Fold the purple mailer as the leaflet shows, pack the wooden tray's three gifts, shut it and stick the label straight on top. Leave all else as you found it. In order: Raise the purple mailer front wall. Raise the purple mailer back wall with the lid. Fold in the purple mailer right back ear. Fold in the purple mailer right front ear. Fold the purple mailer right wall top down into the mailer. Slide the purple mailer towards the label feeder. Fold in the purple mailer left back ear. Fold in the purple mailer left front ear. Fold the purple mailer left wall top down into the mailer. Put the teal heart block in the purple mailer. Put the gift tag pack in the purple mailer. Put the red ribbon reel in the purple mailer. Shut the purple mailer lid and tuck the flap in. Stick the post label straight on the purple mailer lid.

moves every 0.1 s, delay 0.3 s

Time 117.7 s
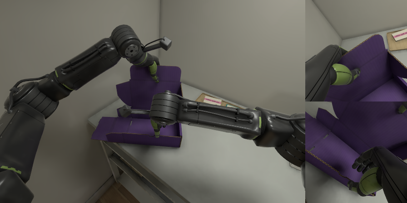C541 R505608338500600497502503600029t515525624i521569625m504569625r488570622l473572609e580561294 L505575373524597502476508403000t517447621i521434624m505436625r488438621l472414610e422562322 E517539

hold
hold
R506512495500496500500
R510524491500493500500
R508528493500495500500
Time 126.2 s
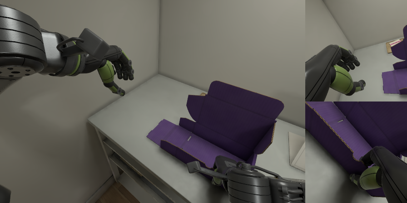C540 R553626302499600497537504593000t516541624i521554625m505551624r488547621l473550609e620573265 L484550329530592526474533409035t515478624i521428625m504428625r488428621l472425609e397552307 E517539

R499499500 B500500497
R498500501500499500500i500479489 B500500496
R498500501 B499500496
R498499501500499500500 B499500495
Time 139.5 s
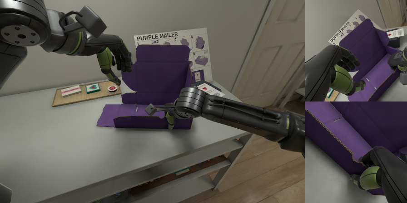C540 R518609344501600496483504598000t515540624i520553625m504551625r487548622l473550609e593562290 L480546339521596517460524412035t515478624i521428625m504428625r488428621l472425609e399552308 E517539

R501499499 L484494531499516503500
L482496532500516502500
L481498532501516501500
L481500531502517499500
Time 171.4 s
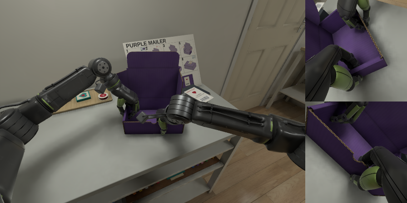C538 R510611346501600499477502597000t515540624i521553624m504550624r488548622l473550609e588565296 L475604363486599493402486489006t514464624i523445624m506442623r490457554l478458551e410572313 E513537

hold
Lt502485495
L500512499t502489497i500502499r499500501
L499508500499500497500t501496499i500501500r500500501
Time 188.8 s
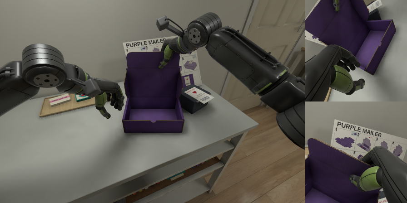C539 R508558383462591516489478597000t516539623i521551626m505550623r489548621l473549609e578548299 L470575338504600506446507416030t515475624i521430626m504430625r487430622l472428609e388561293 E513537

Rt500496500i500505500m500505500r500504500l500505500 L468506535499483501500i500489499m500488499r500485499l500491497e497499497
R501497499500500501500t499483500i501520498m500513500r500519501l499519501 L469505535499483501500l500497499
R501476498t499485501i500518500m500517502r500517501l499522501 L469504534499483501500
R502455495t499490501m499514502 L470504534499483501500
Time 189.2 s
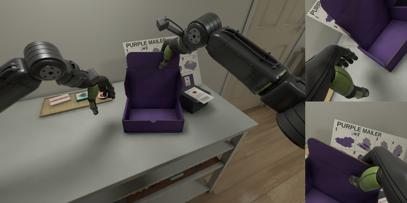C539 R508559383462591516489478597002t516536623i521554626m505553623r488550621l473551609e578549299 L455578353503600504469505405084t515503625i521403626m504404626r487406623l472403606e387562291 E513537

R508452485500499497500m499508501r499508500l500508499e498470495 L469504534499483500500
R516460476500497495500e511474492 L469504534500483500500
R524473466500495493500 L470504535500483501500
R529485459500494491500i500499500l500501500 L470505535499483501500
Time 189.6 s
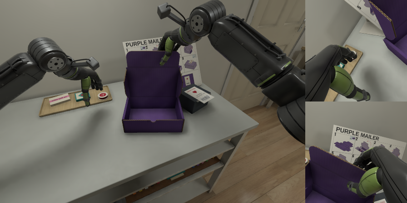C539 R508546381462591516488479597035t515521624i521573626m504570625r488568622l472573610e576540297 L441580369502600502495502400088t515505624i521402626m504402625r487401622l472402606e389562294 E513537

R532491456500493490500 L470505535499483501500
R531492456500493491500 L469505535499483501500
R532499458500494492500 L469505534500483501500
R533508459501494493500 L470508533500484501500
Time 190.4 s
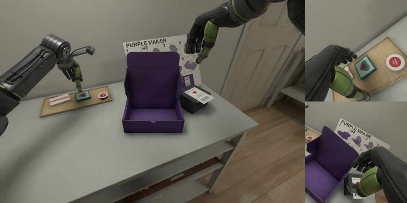C539 R534538349482597514468481593036t515521625i521572626m504572625r487572622l472575609e607540282 L413588399501600498544498410088t515505624i521402626m504402625r487401622l472402606e403562308 E513537

R533528466502495498500
R531526469502496498500
R520516481501497499500
R507505493500499500500
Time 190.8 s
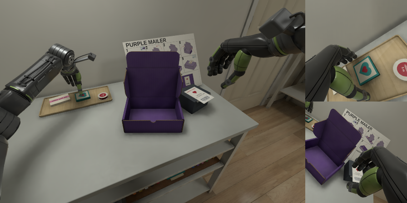C539 R549551335482597518462477589036t515521625i521572626m504572625r487572622l472575609e623551266 L410595402501600498548498412088t515505624i521402626m504402625r487401622l472402606e403564308 E513537

hold
hold
hold
hold
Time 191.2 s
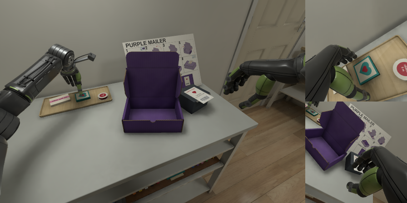C539 R556557329483597519459476588036t515521625i521572626m504572625r487572622l472575609e628555260 L410595402501600498548498412088t515505624i521402626m504402625r487401622l472402606e403565309 E513537

L501497499
hold
L500498499
hold
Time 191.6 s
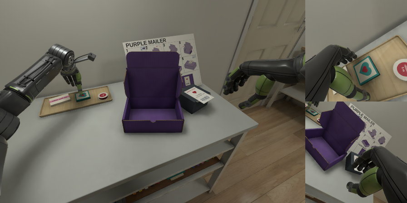C539 R556557329483597518459476588036t515521625i521572626m504572625r487572622l472575609e628555260 L410595402501600498548498412088t515505624i521402626m504402625r487401622l472402606e404564308 E513537

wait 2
L497512504500499500500
L493525509500498500500
L495525506
L499517501
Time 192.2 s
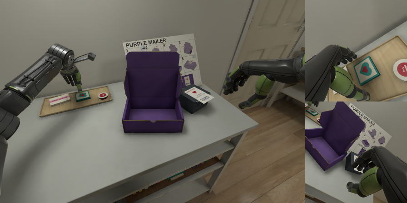C539 R556557329483597518459476588036t515521625i521572626m504572625r487572622l472575609e628555260 L410595402501600498548498412088t515505624i521402626m504402625r487401622l472402606e404565309 E513537

L500508499
hold
hold
hold
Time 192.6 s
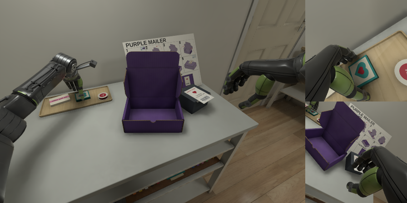C539 R556557329483597518459476588036t515521625i521572626m504572625r487572622l472575609e628555260 L408606405501600498549497413088t515505624i521402626m504402625r487401622l472402606e405568309 E513537

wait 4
L500499500
hold
L500498499
hold
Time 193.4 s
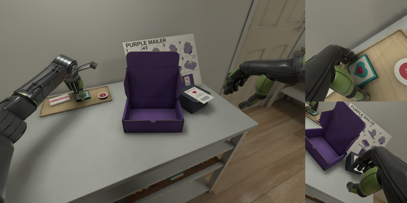C539 R556557329483597518459476588036t515521625i521572626m504572625r487572622l472575609e628555260 L408606405501600498550498413088t515505624i521402626m504402625r487401622l472402606e406568309 E513537

L500499499
L501502499
L501504499
L501504499
L500504499
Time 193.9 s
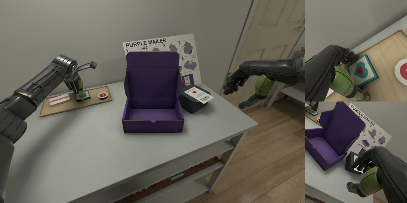C539 R556557329483597518459476588036t515521625i521572626m504572625r487572622l472575609e628555260 L408606405501600498550498413088t515505624i521402626m504402625r487401622l472402606e406569309 E513537

L500504498
L500504498
L500504499
L500498499
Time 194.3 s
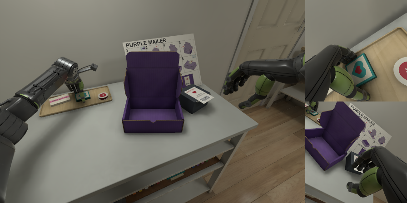C539 R556557329483597518459476588036t515521625i521572626m504572625r487572622l472575609e628555260 L408609405501600498549498413088t515505624i521402626m504402625r487401622l472402606e405570309 E513537

Lm500500501
hold
hold
hold
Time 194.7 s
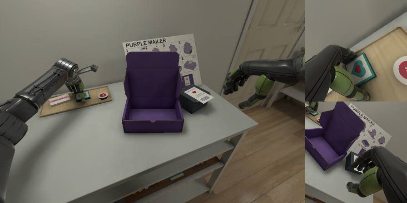C539 R556557329483597518459476588036t515521625i521572626m504572625r487572622l472575609e628555260 L408609405501600498550498413088t515505624i521402626m504402625r487401622l472402606e405570309 E513537

hold
L501500498
L501501497500499500500
L501501495
L502501494
L503501493m499502500
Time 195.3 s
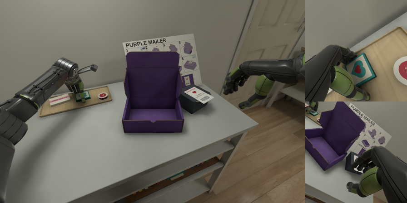C539 R556557329483597518459476588036t515521625i521572626m504572625r487572622l472575609e628555260 L408609405501600499550498413088t515505624i521402626m504401625r487401622l472402606e405570309 E513537

L504502493500500500500m499503500
L504502494
L503502494m500504501
L501503497
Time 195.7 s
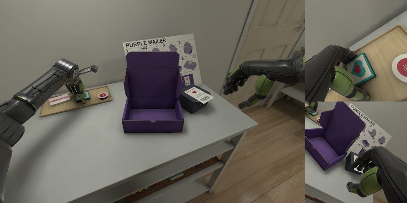C539 R556557329483597518459476588036t515521625i521572626m504572625r487572622l472575609e628555260 L409609403501600499550499414089t515505624i521402626m504400625r487401622l472402606e403571307 E513537

L500504499m500505501
L500505499m500505501
hold
Lm501505501
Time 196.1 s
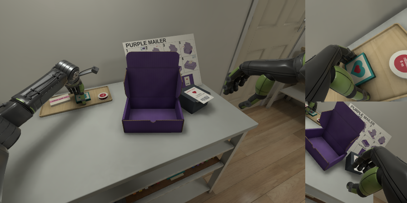C539 R556557329483597518459476588036t515521625i521572626m504572625r487572622l472575609e628555260 L409609402500600500550500414089t515505624i521402626m504400625r487401622l472402606e402571307 E513537

hold
L501504498t500495500i500505500m500508501r500505500l500504502
L501501498m500507501
L501498498t500496500i500504500m500506501r500505500l500504502
Lt500496500i500504500m500506501r500505500l500504502
Lt500496500i500504500m500505500r500505500l500504502
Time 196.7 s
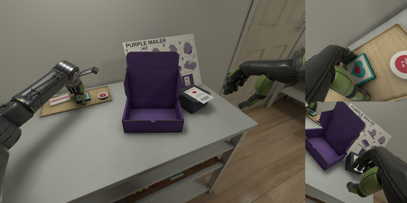C539 R556557329483597518459476588036t515521625i521572626m504572625r487572622l472575609e628555260 L409609402500600500550500414084t515502625i521405626m504401625r487404622l472404607e402571307 E513537

L501499499t500496500i500504500m500505500r500505500l500504501
Lt500496500i500504500m500505500r500505500l500505501
Lt500496500i500504500m500505500r500505500l500503500
Lt500501500i500504500m500505500r500505500
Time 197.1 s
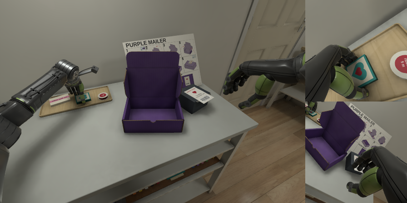C539 R556557329483597518459476588036t515521625i521572626m504572625r487572622l472575609e628555260 L409609402501600499550499414073t515497625i521410626m504407625r487410621l472409609e402571307 E513537

Li500499500m500505500r500499500
Lm500505500r500499500l499497498
Lm500505500l499497498
Lt500498500i500501500m500500501l499499498
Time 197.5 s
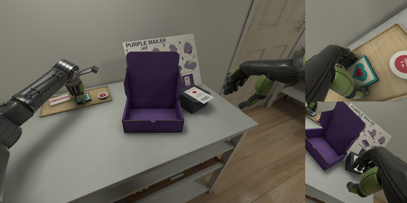C539 R556557329483597518459476588036t515521625i521572626m504572625r487572622l472575609e628555260 L410609402501600499550499414069t515497624i521413625m504412625r487414622l474417611e403571307 E513537

Lt500493500i500504500m500501500r500501500
Lt500488500i500506500
Lt500488500i500505500m500503499r500502500
Lt500487500i500507500m500505500
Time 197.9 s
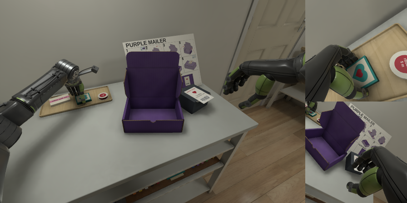C539 R556557329483597518459476588036t515521625i521572626m504572625r487572622l472575609e628555260 L410609402501600499550499414068t515497624i521412626m504414625r487413622l473417610e403571307 E513537

Ll500501500
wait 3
L500492499
L500484499
L501477499
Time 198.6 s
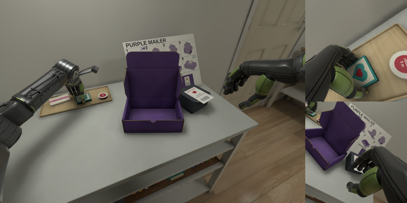C539 R556557329483597518459476588036t515521625i521572626m504572625r487572622l472575609e628555260 L410609402501600499550499414066t516495624i521414626m504414625r487414622l473417609e403571307 E513537

L501474499
L501471499
L501469499
L500467499
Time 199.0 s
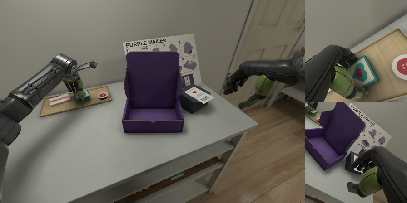C539 R556557329483597518459476588036t515521625i521572626m504572625r487572622l472575609e628555260 L410601402501600499550499414066t516495624i521414626m504414626r487414622l473417609e403568308 E513537

L502468497
L516474483500503500500
L530481468500506500500e483498487
L535486461500507500500
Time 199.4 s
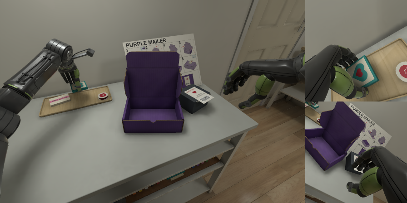C539 R556557329483597518459476588036t515521625i521572626m504572625r487572622l472575609e628555260 L410587401501600499550498414066t516495624i521414626m504414626r487414622l473417609e404562309 E513537

L538489461499507500500
L542495464499506500500
L544500467499506500500
L544501467499506500500
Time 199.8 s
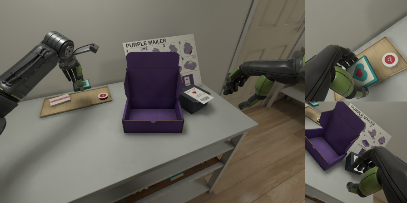C539 R556557329483597518459476588036t515521625i521572626m504572625r487572622l472575609e628555260 L425581387500600499542499409066t516495624i521414626m504414626r487414622l473417609e398563304 E513537

L543501464499506499500e501501501
L540499462500507499500
L538497460500507500500
L537496459499508500500e505495505
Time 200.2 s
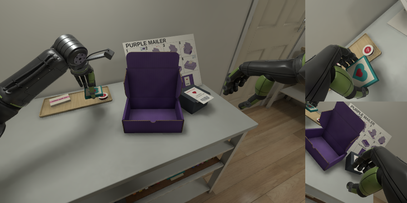C539 R556557329483597518459476588036t515521625i521572626m504572625r487572622l472575609e628555260 L443582372500600499533499406066t516495624i521414626m504414626r487414622l473417609e398564304 E513537

L538496459499508499500e504487505
L540497461499509499500e507479507
Re500499498 L543499467499509499500e513476511
L547503479500508500500e523481517
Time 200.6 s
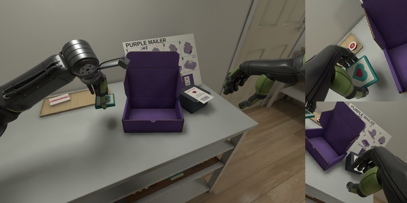C539 R556556329483597518459476588036t515521625i521572626m504572625r487572622l472575609e628555260 L460580355500600499522499403066t516495624i521414626m504414626r487414622l473417609e399561306 E513537

L551507490499508500500e532486521
L553509502499508499500e537489521
L548511508500507499500e535497518
L529506506
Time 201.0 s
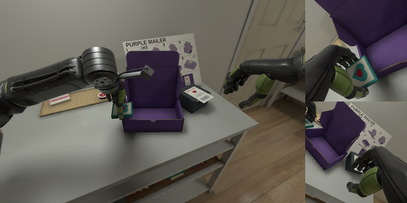C539 R556556329483597518459476588036t515521625i521572626m504572625r487572622l472575609e628554260 L480582346500600498510498400066t516495624i521414626m504414626r487414622l473417609e409553313 E513537

L509501501500502500500
L499499500
hold
L499500502
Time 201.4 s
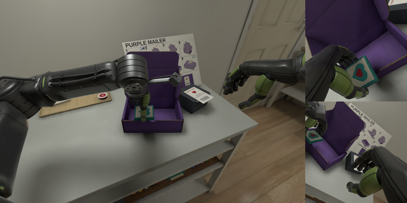C539 R556557329483597518459476588036t515521625i521572626m504572625r487572622l472575609e627554259 L494585348499600498503498400066t516495624i521414626m504414626r487414622l473417609e419552318 E513537

L499504515
L499509529
L499515533
L499519529
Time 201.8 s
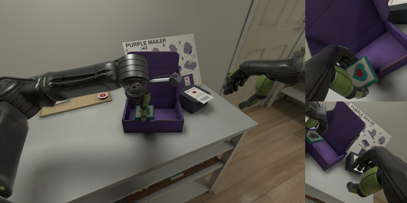C539 R556557329483597518459476588036t515521625i521572626m504572625r487572622l472575609e628554260 L494586352500600498502498400066t516495624i521414626m504414626r487414622l473417609e419553318 E513537

L499524518
L499528506
L499528501
L499525499e499510499
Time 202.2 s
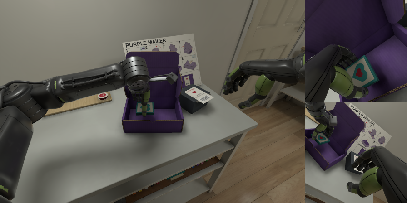C539 R556557329483597518459476588036t515521625i521572626m504572625r487572622l472575609e628554259 L493596364500600498502498400066t516495624i521414626m504414626r487414622l473417609e420557319 E513537

L500520499e499508499
L500514499e498505499
L499507499e501503500
L499501499
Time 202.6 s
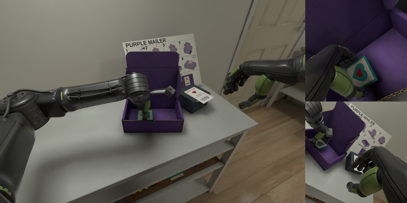C539 R556557329483597518459476588036t515521625i521572626m504572625r487572622l472575609e628554259 L493606364500600498502498400066t516495624i521414626m504414626r487414622l473417609e420563318 E513537

hold
hold
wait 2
L499499500
hold
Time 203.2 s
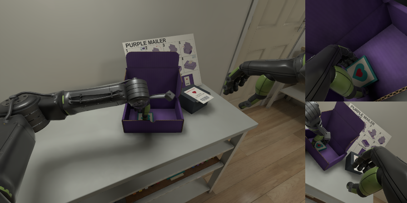C539 R556557329483597518459476588036t515521625i521572626m504572625r487572622l472575609e628554259 L493608364500600498502498400066t516495624i521414626m504414626r487414622l473417609e420563318 E513537

hold
Lt499487500i499506500m501505499r501502500
hold
L499500499
L499501499
L500503499
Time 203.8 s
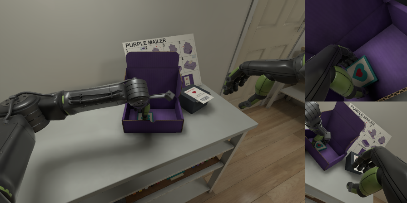C539 R556557329483597518459476588036t515521625i521572626m504572625r487572622l472575609e628554259 L493608364500600498502498400066t515495624i521414626m504414625r488414622l473417609e420563318 E513537

L500504499
L500504499
L499499499
hold
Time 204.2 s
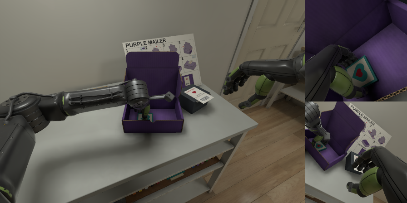C539 R556557329483597518459476588036t515521625i521572626m504572625r487572622l472575609e628554260 L493609365500600499503499400066t515495624i521414625m504414625r488414622l473417609e420564318 E513537

hold
L500499499
hold
hold
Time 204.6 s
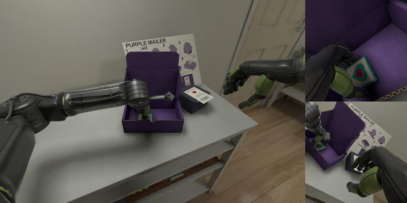C539 R556557329483597518459476588036t515521625i521572626m504572625r487572622l472575609e628554259 L493609364500600498503498400066t515495624i521414625m504414625r488414622l473417609e419564318 E513537

Lt500492500i500504500m500503500r500501500
Lt500499500i500501500m500501500r500501500
Lt500502500i500498500m500498500r500498500l500498500
Lt500503500i500496500m500496500r500496500l500496500
Lt500505500i500493500m500492500r500492500l500493500
Lt500503500m500492500l500490498
Lt500501500m500494500
Lt500499500m500496500
hold
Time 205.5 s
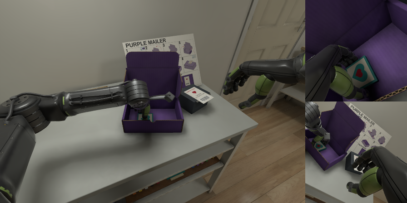C539 R556557329483597518459476588036t515521625i521572626m504572625r487572622l472575609e628554259 L493609364500600498502498400078t515501624i521407626m504407625r488407622l473408608e420564318 E513537

hold
L499495499m499500500
L499486499
L499475499m500502500
L500464499
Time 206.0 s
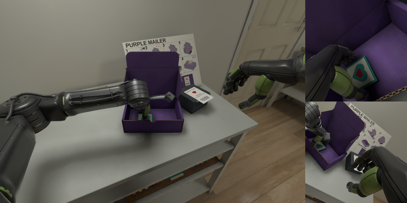C539 R556557329483597518459476588036t515521625i521572626m504572625r487572622l472575609e628554259 L493609364500600498502498400080t515500624i521407626m504404625r488406622l473406608e419564318 E513537

L500459495
L500463484m500501500
L500470472e498485499
L500479463e495487498
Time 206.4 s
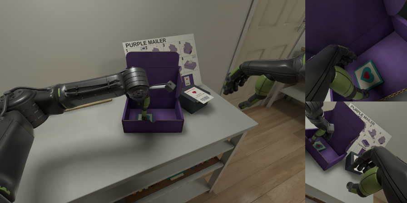C539 R556557329483597518459476588036t515521625i521572626m504572625r487572622l472575609e628554259 L493595363500600498503498400079t515500624i521407626m504406625r488406622l473406608e420558318 E513537

L492484462500498500500e491491496
L472487470500493500500e479494490
L455489483500490500500e467496483
L448490497500490500500e462498478
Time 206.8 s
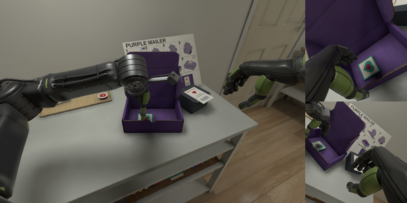C539 R556557329483597518459476588036t515521625i521572626m504572625r487572622l472575609e628554259 L492585349500600499504499400078t515500624i521407626m504406625r488406622l473406608e418553317 E513537

L447491508499491500500e464500476
L451492518499493500500e469502477
L454494525500494500500e475501479
L455494529500494501500
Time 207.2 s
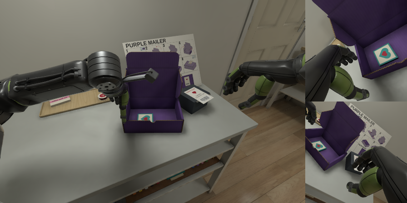C539 R556557329483597518459476588036t515521625i521572626m504572625r487572622l472575609e628554260 L471581347501600499518499402078t515500624i521407626m504406625r488406622l473406608e403552308 E513537

L456494530500494501500
L456495530500494500500
L454496527501494500500
L452499522501493500500
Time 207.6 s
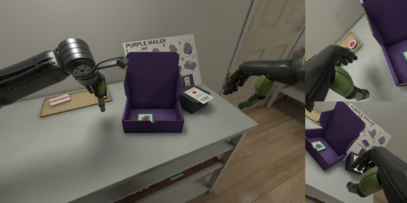C539 R556557329483597518459476588036t515521625i521572626m504572625r487572622l472575609e628554260 L451579359500600498527498404078t515500624i521407626m504406625r488406622l473406608e393553300 E513537

L451503518501493500500
L451506517500493501500
L451507519500492501500
L453507522501492500500e497499495
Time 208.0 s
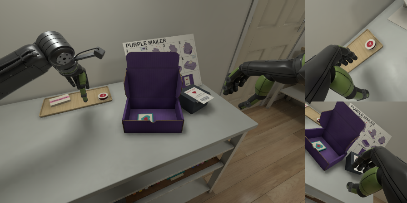C539 R556557329483597518459476588036t515521625i521572626m504572625r487572622l472575609e628554259 L428579370501600498537498407078t515500624i521407626m504406625r488406622l473406608e388554294 E513537

L454507524501492500500
L455506525501491501500
L456506526501491501500
L456506526500492500500
